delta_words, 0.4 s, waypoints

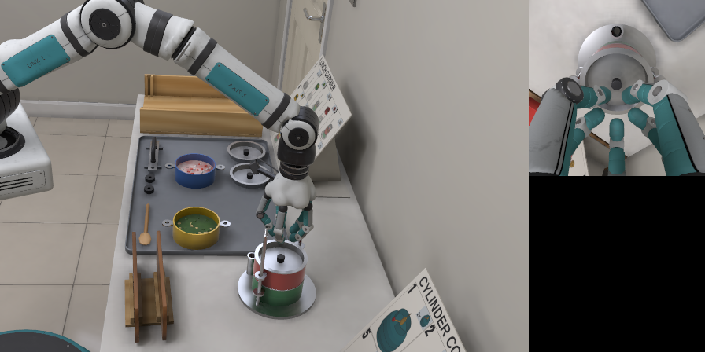R 123 825 1095, -1 100 -1, 100 0 -4, 29, tips 0 -24 146, 22 -7 145, 13 17 145, -13 17 145, -22 -7 146. Base. Camera 997, 5 53 85, 100 -9 0

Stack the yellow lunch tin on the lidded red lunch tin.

R left 2 up 78 away 2 ccw 6 open 39t500481501i520494501m512517501r487518501l481494501
